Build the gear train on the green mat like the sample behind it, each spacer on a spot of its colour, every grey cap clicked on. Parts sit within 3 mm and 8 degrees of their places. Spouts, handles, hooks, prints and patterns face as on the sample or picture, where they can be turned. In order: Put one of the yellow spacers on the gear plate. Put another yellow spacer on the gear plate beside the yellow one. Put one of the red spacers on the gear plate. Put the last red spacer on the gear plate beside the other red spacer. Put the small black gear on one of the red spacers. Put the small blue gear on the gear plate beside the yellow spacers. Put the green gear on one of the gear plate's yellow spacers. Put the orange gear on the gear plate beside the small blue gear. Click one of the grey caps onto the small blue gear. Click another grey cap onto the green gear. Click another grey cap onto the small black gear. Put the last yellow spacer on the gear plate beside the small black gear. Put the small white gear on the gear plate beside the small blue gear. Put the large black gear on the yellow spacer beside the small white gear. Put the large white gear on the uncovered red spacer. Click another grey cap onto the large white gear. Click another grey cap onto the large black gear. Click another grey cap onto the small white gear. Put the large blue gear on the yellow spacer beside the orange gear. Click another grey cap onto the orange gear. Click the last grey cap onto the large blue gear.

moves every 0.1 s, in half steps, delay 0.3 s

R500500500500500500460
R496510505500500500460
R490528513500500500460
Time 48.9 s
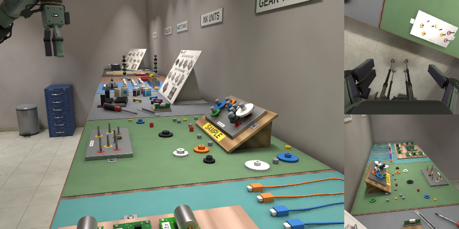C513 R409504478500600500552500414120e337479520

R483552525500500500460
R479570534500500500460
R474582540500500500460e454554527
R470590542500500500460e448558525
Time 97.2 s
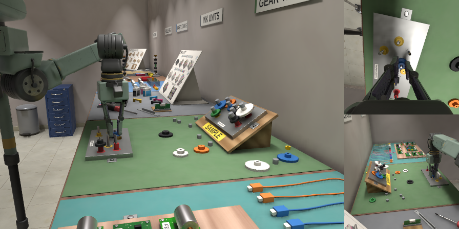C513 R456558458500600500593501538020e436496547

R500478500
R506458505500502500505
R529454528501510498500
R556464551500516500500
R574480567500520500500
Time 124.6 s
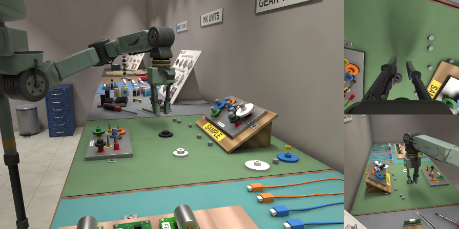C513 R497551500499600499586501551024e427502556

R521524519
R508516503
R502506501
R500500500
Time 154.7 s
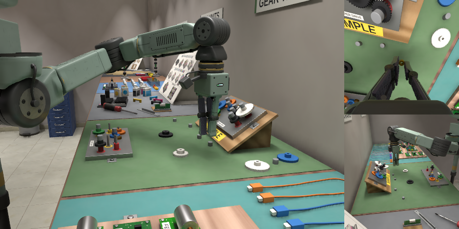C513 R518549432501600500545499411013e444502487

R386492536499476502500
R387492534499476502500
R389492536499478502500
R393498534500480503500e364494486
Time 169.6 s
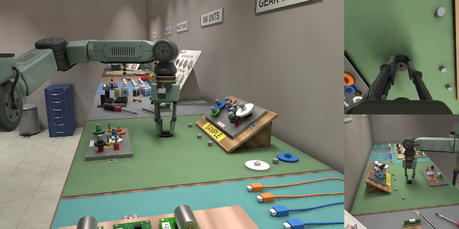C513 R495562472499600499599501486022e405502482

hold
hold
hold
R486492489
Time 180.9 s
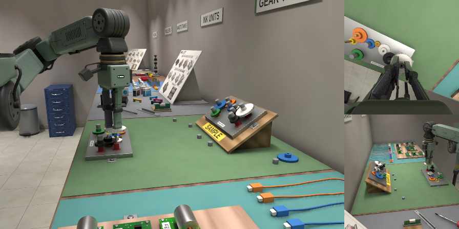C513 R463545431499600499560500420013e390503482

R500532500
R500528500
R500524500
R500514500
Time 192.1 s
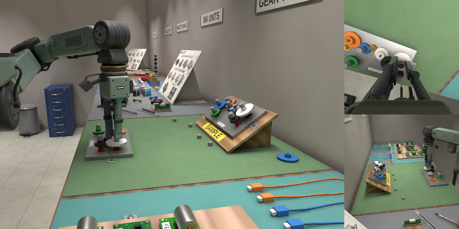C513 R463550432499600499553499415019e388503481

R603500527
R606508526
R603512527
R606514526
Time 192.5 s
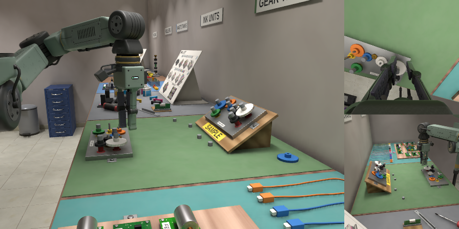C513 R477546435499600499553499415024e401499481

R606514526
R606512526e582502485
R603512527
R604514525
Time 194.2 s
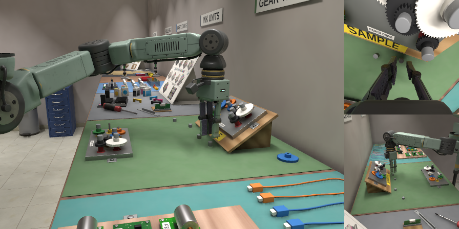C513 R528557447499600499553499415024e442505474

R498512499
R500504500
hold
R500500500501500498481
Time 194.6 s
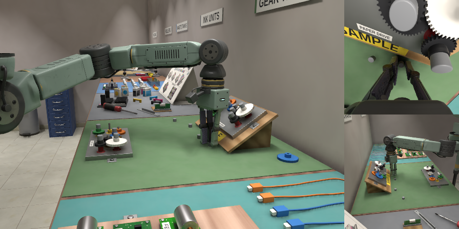C513 R528563447499600499553499415019e442507475

hold
R500500500
hold
hold
hold
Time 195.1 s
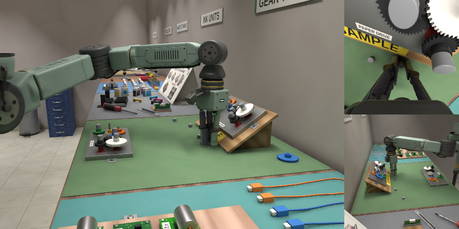C513 R528563447500600499553500415012e442507475

hold
hold
R493482499
R480464497
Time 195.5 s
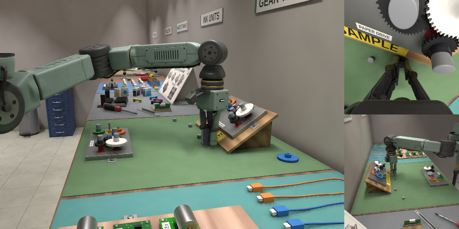C513 R528563447500600499553500415011e442507475

R448458492
R417462489
R400468489
R397474486
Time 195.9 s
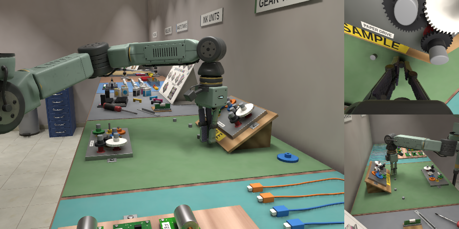C513 R523557446500600500553500415011e438504476

R394476486
R394476486
R397476486e414484504
R394476486
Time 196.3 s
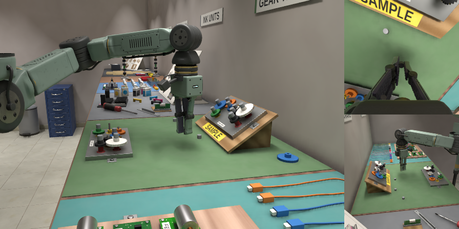C513 R504552444501600500553499415011e419501481

R396476488
R394476486
R395478485
R397480486499500504500
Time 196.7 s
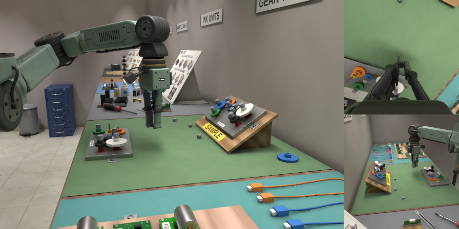C513 R483546442501600500553500415011e399499481

R417494489e427510487
R441508492e443510489
R468516496e468514496
R488516499e487510500
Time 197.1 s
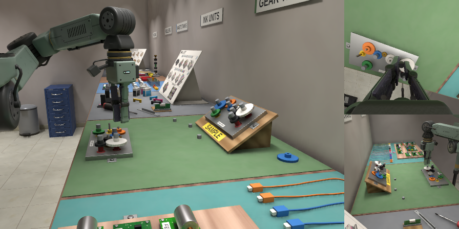C513 R461542439500600500553500415011e381501479

R498512499
hold
R500500500
hold
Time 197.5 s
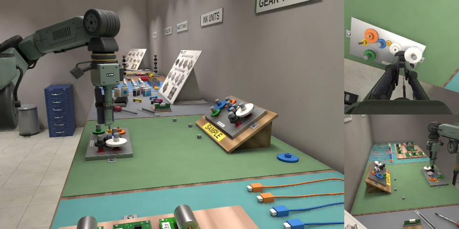C513 R456545438499600500553500415011e377503479

hold
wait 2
R500514500
R500530500
R500536500
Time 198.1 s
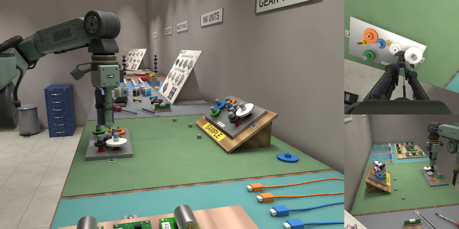C513 R455545438499600500553500415011e377503479

R497534500
R498534499
R500532500
R500524500
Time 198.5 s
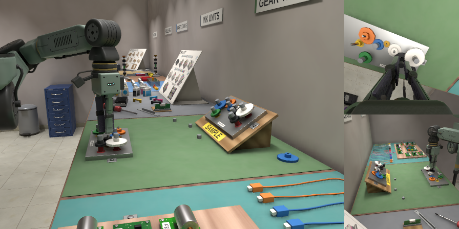C513 R455552438499600500553500415011e377506479

hold
R498508499
R498500499
hold
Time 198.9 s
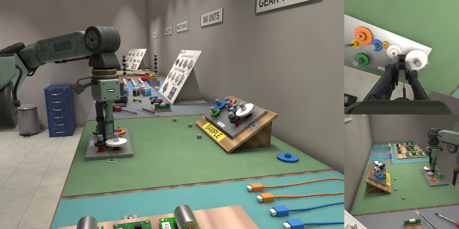C513 R455554438500600500553500415011e377508480

hold
R500498500
R500496500
hold
hold
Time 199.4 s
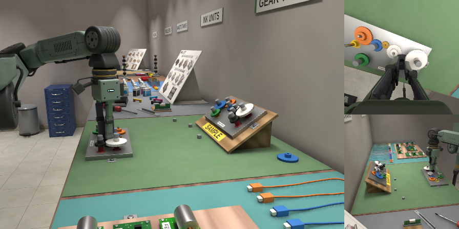C513 R455554438499600499553500415011e377508480

R500496500500500500510
R500496500500500500508
hold
hold
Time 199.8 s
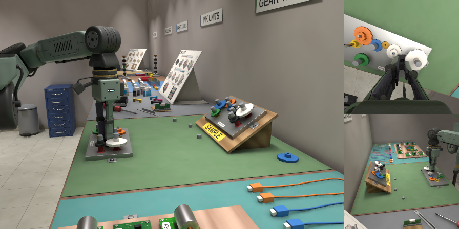C513 R455554438499600499553500415012e377508480

hold
hold
R500476500
R508456503500500500505
R542458517e538470504
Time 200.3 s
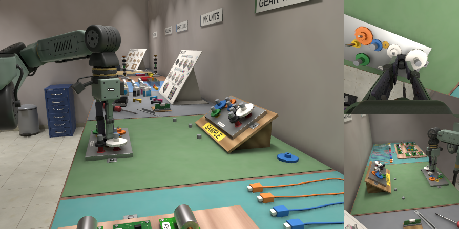C513 R455553438499600499553500415019e377507480

R580476531e568470510
R602496541
R608506543
R607512545
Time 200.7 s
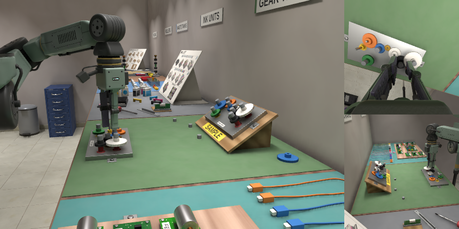C513 R463546441499600499553500415024e384502480

R604512542
R605512544
R608512543
R610514544
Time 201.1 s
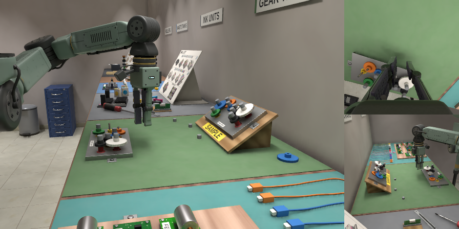C513 R488548451498600499553500415024e403502482

R605514544
R602518541
R590522537
R557526524
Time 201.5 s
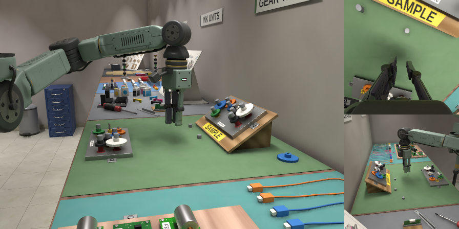C513 R511551460498600499553500415024e422504481

R529526512
R509518505
hold
hold
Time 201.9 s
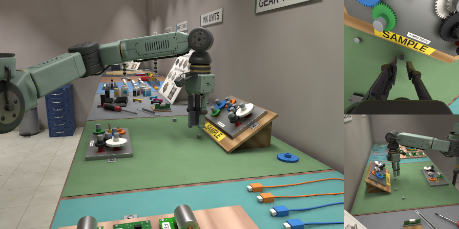C513 R521555464498600499553500415024e433506478

hold
hold
R501518498
R501534498500500500495
R501536498
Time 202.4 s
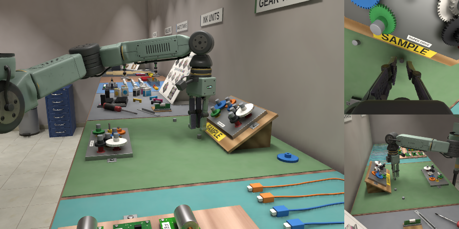C513 R521556464499600499553500415024e433507478

R502524501
R500512500
hold
hold
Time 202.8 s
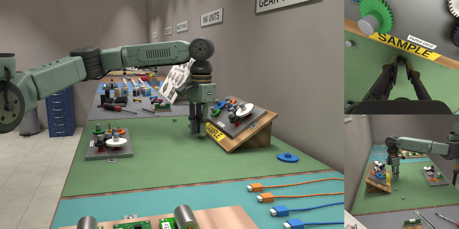C513 R522562464499600499553500415019e433510479

R500500500500500500481
hold
hold
hold
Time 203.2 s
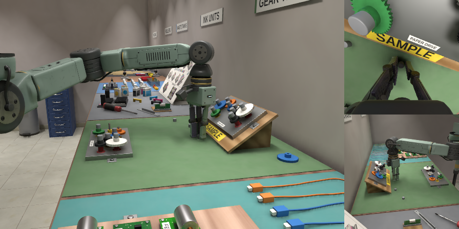C513 R522563464499600499553500415019e433510479

hold
hold
hold
hold
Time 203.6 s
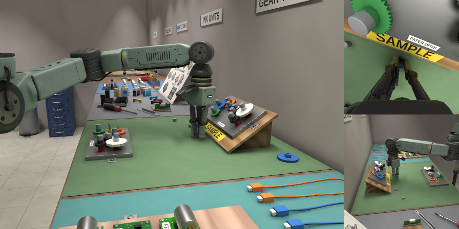C513 R522563464499600499553500415011e433510479

R491480498
R476462494
R447456484
R416462475
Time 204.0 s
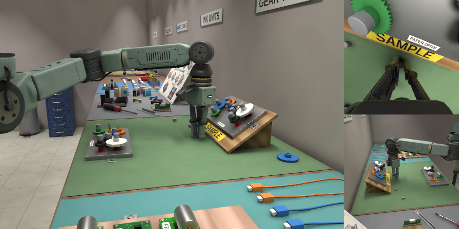C513 R521561464499600499553500415011e433510479

R399470470e411478514
R395474469e409480510
R395476469e410484506
R396476468
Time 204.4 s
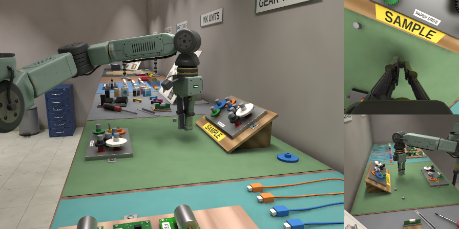C513 R503553459500600500553500415011e419505482

R394476466
R393476468
R393476468
R398478469
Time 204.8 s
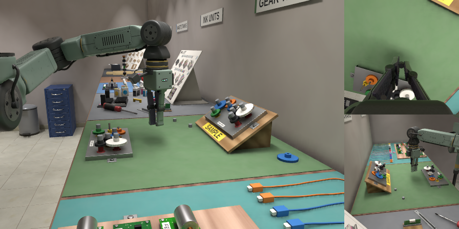C513 R481548452500600500553500415011e400502482

R412492473
R435506480e440508486
R465516490
R487516497
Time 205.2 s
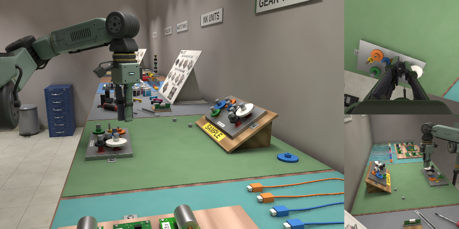C513 R462545447500600500553500415011e381503480

R498512499
hold
hold
hold
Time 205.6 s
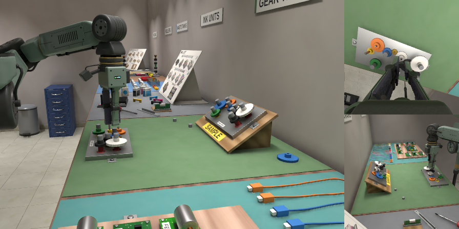C513 R459547446499600499553500415011e377504479

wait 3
R502514501
R502530501
R502536501
R500534500
R500534500
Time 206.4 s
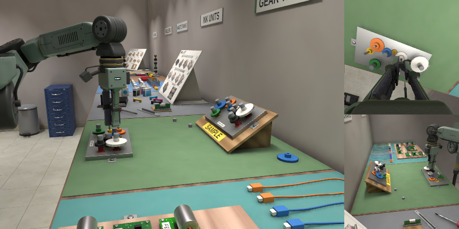C513 R459550446499600499553500415011e377506479

R500532500
R500524500
hold
R500510500
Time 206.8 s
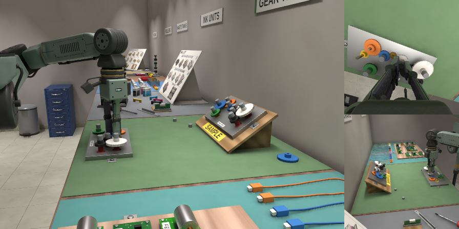C513 R459555446499600499553500415011e377509480

R500502500
R500500500
hold
hold
